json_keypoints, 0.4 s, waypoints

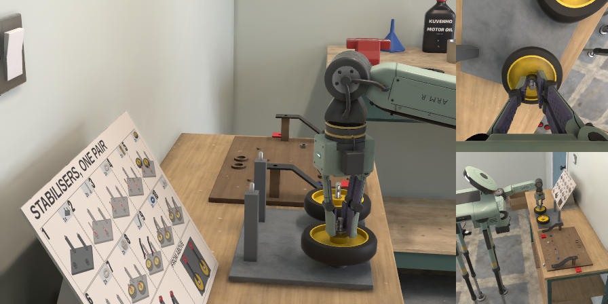R 620 298 85, 0 0 -100, -97 -24 0, 18. Base. Camera 785 1391 551, 2 -95 -30, -100 -2 0
{"arm": {"points": [619.4, 298.3, 205.3, 637.8, 302.6, 85.3, 601.3, 293.6, 85.2]}, "base": [0.0, 0.0, 0.000]}

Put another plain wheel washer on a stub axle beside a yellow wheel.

{"arm": {"points": [619.3, 298.3, 203.9, 642.7, 303.8, 83.9, 596.3, 292.4, 83.9]}, "base": [-0.1, 0.0, 0.000]}
